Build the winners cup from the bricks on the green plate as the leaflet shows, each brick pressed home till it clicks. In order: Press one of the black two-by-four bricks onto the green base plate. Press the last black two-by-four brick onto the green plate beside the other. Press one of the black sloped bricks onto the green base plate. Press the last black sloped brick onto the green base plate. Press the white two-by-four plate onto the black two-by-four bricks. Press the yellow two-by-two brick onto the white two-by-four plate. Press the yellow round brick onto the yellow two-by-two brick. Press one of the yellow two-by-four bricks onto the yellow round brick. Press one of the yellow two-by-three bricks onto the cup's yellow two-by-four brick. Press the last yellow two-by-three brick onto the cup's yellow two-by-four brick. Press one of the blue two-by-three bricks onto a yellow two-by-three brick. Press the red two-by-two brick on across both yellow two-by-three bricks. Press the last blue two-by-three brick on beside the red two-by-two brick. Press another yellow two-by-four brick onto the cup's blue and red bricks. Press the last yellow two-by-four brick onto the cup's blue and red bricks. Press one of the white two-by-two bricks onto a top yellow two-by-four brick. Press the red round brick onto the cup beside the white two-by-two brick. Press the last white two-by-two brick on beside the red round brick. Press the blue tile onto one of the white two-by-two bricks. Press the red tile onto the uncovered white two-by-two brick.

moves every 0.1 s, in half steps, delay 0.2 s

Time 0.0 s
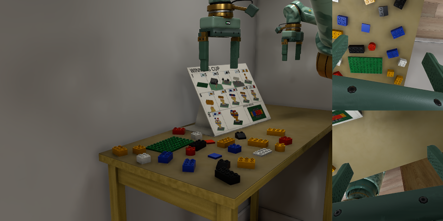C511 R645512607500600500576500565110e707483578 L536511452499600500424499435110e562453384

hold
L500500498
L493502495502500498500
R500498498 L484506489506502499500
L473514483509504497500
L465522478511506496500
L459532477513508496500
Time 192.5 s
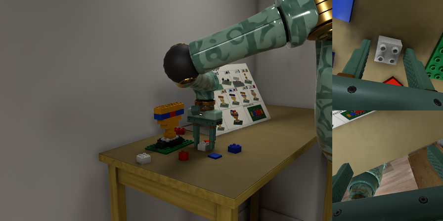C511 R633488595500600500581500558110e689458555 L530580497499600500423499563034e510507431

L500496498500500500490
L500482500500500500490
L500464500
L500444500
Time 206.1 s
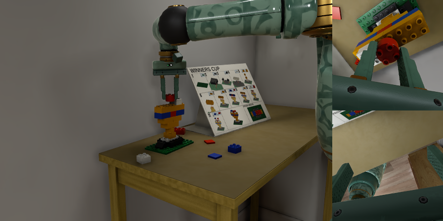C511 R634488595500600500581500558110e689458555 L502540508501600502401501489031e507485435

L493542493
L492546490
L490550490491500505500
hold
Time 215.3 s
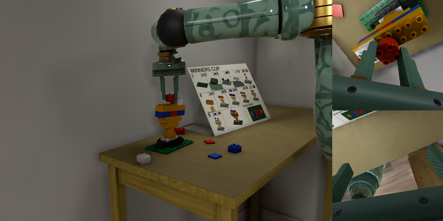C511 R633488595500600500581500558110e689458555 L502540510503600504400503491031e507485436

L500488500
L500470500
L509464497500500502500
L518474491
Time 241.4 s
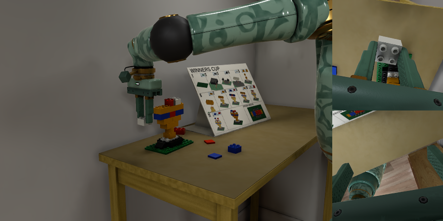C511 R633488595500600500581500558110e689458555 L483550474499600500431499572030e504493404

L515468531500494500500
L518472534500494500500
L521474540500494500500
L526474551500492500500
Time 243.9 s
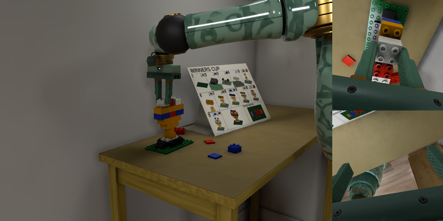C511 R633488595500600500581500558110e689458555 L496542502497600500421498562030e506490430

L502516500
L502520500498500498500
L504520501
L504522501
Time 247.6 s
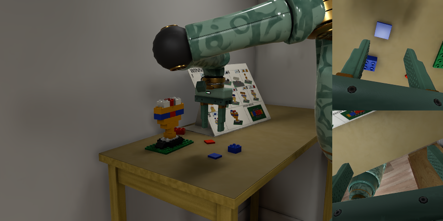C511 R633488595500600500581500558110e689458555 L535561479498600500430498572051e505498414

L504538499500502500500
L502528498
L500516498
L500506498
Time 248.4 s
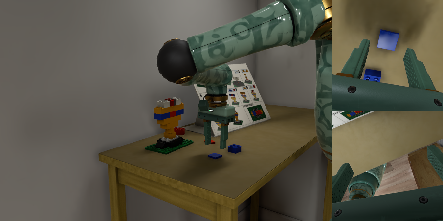C511 R633488595500600500581500558110e689458555 L536573478498600500432499573051e507505414

L500534500
L500536500
L500526500
L502516500
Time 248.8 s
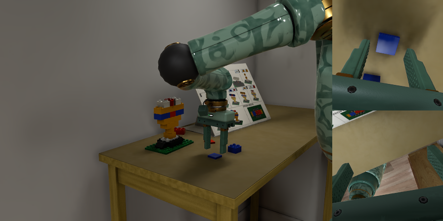C511 R633488595500600500581500558110e689458555 L536578478498600500432499573051e508507414

L500506500
hold
hold
L500500500502500500460
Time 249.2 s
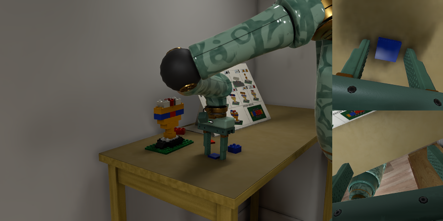C511 R633488595500600500581500558110e689457555 L536582478498600500432499573051e508509414

L500500500502500500460
L500500500500500500460
L500500500500500500490
L500498500500500500490
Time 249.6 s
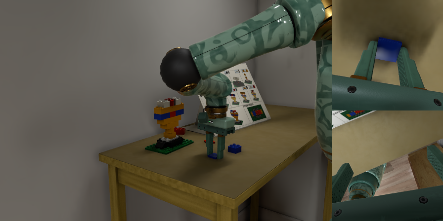C511 R633488595500600500581500558110e689458555 L536582478499600501432499573030e508509414

L500482498500498500490
L500464500
L498450502500498500500
L495444505
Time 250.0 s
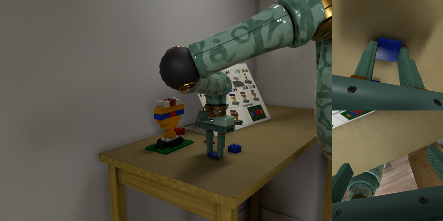C511 R633488595500600500581500558110e689458555 L536579478499600501431498573030e508508414

L492440509500496500500
L490442512
L487444516500496500500
L482446519
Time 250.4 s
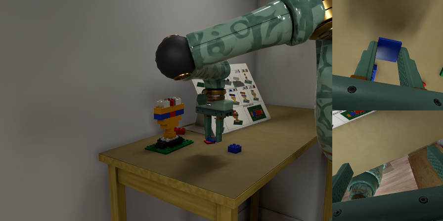C511 R633488595500600500581500558110e689458555 L535567479499600501430498571030e506503414

L479450525498496500500
L477452528
L474452532500496502500
L472454534
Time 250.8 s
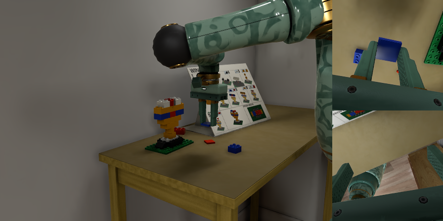C511 R633488595500600500581500558110e689458555 L531556484499600500428499569030e505497417

L467456539500496500500
L461456546500496500500
L454452555502494500500
L448448562502494502500
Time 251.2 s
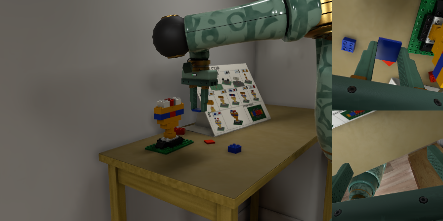C511 R633488595500600500581500558110e689458555 L524546492499600500426499567030e504491422

L448450562500494502500
L453456557
L461468548502496500500
L467482539
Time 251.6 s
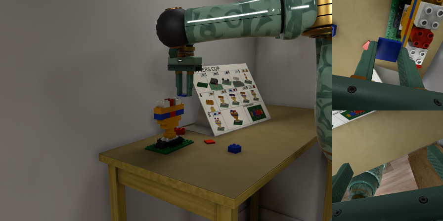C511 R633488595500600500581500558110e689458555 L513535506499600500423500564030e506486433

L475502526502498502500
L485518518502498502500
L494522509
L500516502
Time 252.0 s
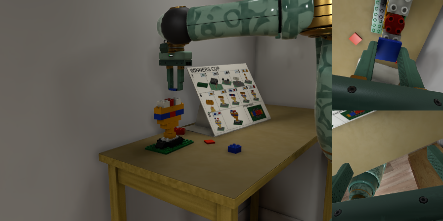C511 R633488595500600500581500558110e689458555 L507533513499600500422499563030e509484441

L500508498
L500502498
hold
hold
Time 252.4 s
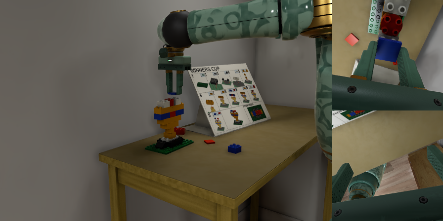C511 R633488595500600500581500558110e689458555 L506536514499600501422498562030e510486442

L502502498
L504506499
L504512501
L502514500
L500512500
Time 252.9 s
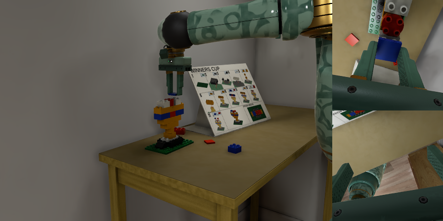C511 R633488595500600500581500558110e689458555 L507537514499600501422498562030e510487442

L498508498
L498508498
L499510496498500500500
L497514495
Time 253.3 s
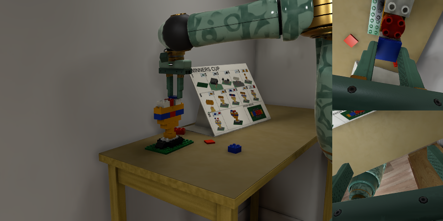C511 R633488595500600500581500558110e689458555 L507540514499600501422498562030e510488442

L495518493
L495522493
L493520493496500499500
L493522493
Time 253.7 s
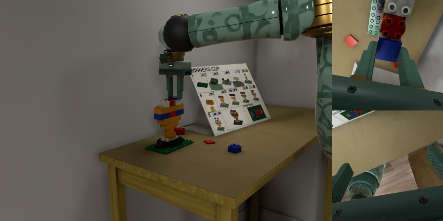C511 R634488595500600500581500558110e689458555 L506540514499600501422499562030e510489442

hold
hold
L497510495498500502500
L500502498500500502513
L500498500500500500500
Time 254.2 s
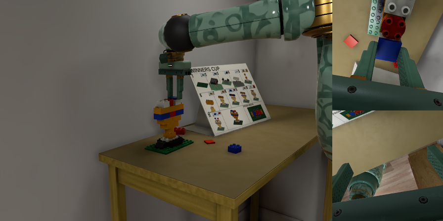C511 R634488595500600500581500558110e689458555 L506540514499600501422499562030e510489442

hold
hold
L502496498
L500484498
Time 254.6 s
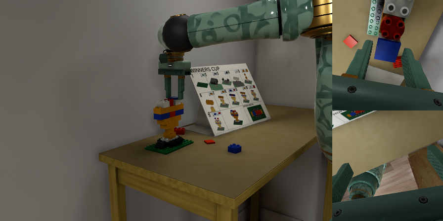C511 R633488595500600500581500558110e689458555 L506540514499600501422499562043e510489442

L502470498500502500500
L516470501500506500500
L532482502500512500508
L551496501500516500500
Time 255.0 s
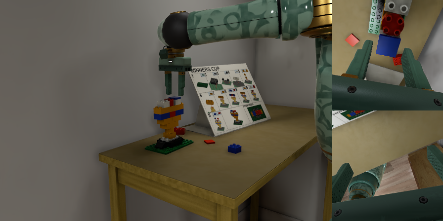C511 R633488595500600500581500558110e689457555 L507536514499600501423499563043e510487442

L563506501500520500500
L562512503500520500500
L559514502498518500500
L551516501498516500500
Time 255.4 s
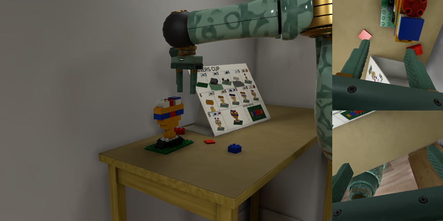C511 R633488595500600500581500558110e689457555 L518536515498600501432498573051e510486443

L540520501500516500500
L534524502500514500500
L534528502500514498500
L530536501500516498500
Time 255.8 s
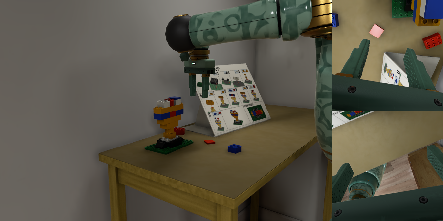C511 R633488595500600500581500558110e689457555 L528540515498600500441499581051e511489445

L524540500500516500500
L520544500500514500500
L516546499500516500500
L512550500500518500500
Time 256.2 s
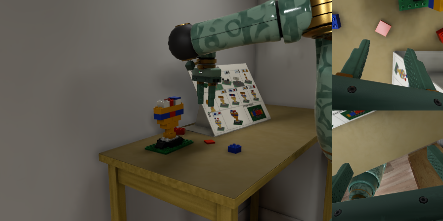C511 R633488595500600500581500558110e689458555 L534548516499600500451499587051e513494447

L510554500500518500500
L506558499500518500500
L504560499500518500500
L502556498500518500500
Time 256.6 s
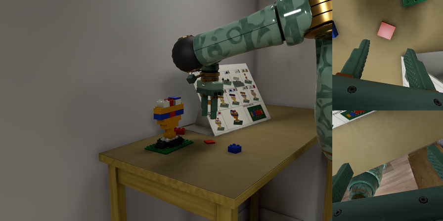C511 R633488595500600500581500558110e689458555 L537560516499600500463500593051e516501447

L500546500502516500500
L500532500502510500500
L500518500
L500508498
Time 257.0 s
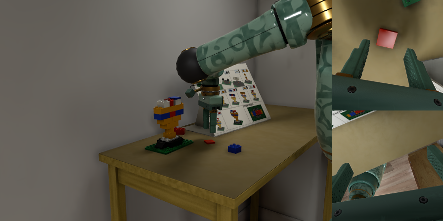C511 R633488595500600500581500558110e689458555 L537572516499600500475499597051e518509447

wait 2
L500498500
L500500500
L502510500
L504522499
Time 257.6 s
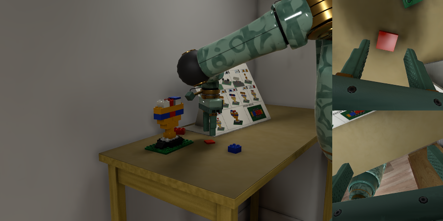C511 R633488595500600500581500558110e689458555 L537573516499600500475499597051e519510446

L502532498
L500536498
L500528498
L502516498
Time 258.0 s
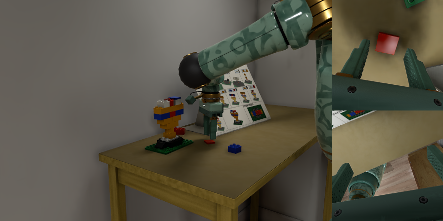C511 R633488595500600500581500558110e689458555 L538578516499600500475499597051e520513447

hold
L500500500
L500498500500500500460
L500498500500500500460
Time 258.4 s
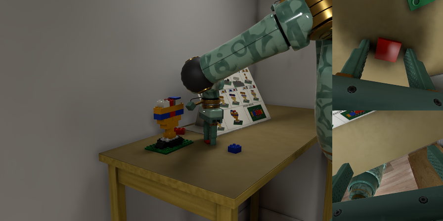C511 R633488595500600500581500558110e689458555 L538582516499600500475499597051e521515447

L500500500500500500460
L500500498500500500490
L500496498500498500490
L500482498500498500490
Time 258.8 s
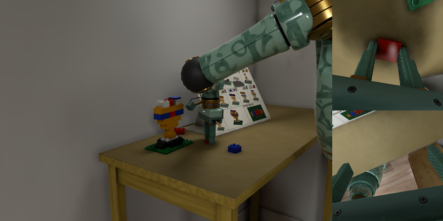C511 R633488595500600500581500558110e689458555 L537582516499600500475499597030e521515447

L500466500500496500500
L498450498500490500500
L497440493500486500500
L494438491500486500500
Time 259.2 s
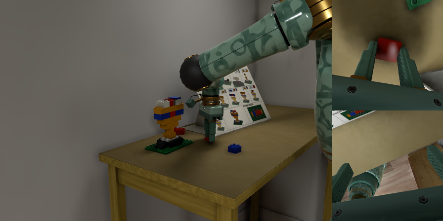C511 R633488595500600500581500558110e689458555 L537578516499600500473499596030e520513447

L492440490500486500500
L488444488498486500500
L485446483498486500500
L485452479500486500500
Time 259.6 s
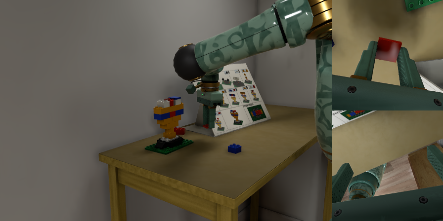C511 R633488595500600500581500558110e689458555 L536565514498600501463499593030e516506445

L482458476500486500500
L478464474500488500500
L475468471498488500500
L467466468498486500500
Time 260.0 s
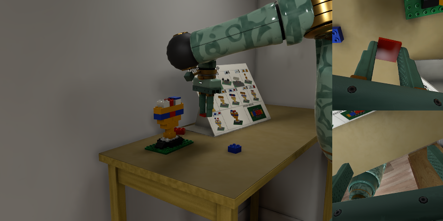C511 R633488595500600500581500558110e689458555 L533555510498600501453499588030e512499441

L463466465500486500500
L459466468500486500500
L458468474500486500500
L454466482500484500500
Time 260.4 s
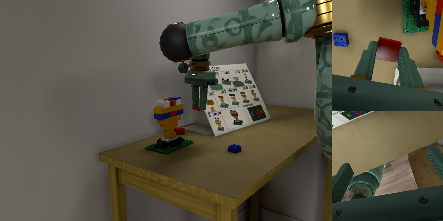C511 R633488595500600500581500558110e689458555 L526547503498600501445499583030e508494434

L451464487500484500500
L448464495500486500500
L447466501500486500500
L444466506500484500500
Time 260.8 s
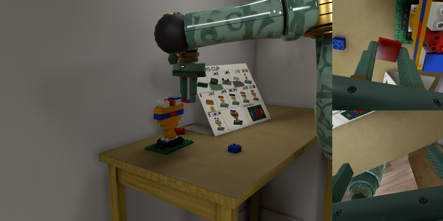C511 R633488595500600500581500558110e689458555 L516540499499600501435499576030e505489428

L443470510500484502500
L450478509500486502500
L458490507500488502500
L471506505502490500500
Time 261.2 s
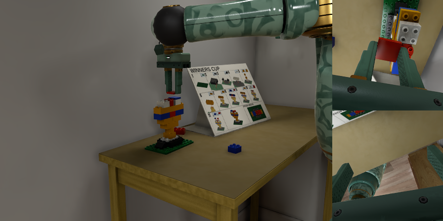C511 R633488595500600500581500558110e689458555 L504533500499600500427499568030e505485428

L481520503502494500500
L492522501500496500500
L498516502
L502508500
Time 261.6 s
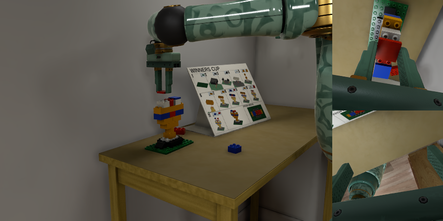C511 R633488595500600500581500558110e689458555 L496534501499600500422499563030e505485430

hold
hold
hold
L500502500
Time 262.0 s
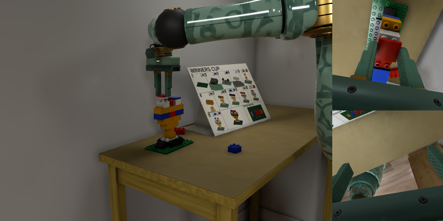C511 R633488595500600500581500558110e689458555 L496536502499600500422499562030e506486430

L500506500
L502512500
L502514498
L500512498
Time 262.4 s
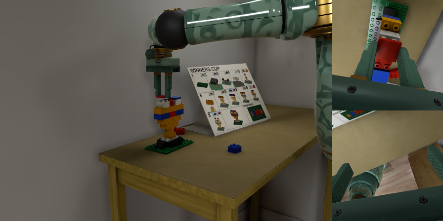C511 R633488595500600500581500558110e689458555 L496537502499600500422499562030e506487430

L500510498
L500508500498500500500
L502510500
L502514500
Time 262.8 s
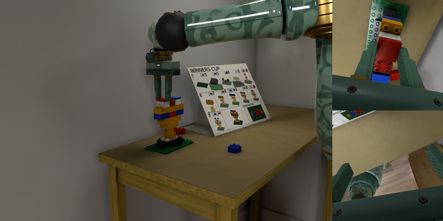C511 R633488595500600500581500558110e689457555 L496539502499600500422499562030e506488430

L502518500
L502522500
L502522500
hold
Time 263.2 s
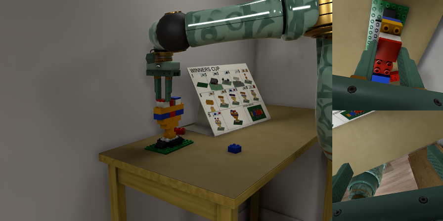C511 R634488595500600500581500558110e689458555 L496540502499600499422499562030e506488431

L504522501498502498500
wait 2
L502510500500500500500
L500500498500500500513
hold
L500498500
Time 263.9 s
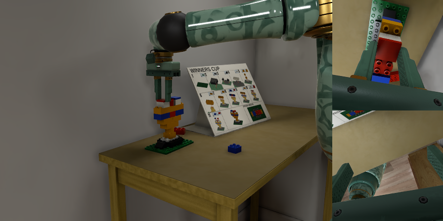C511 R634488595500600500581500558110e689458555 L496540502499600499422499562030e506489431

hold
L500494498
L500484500
L502472500500500500526
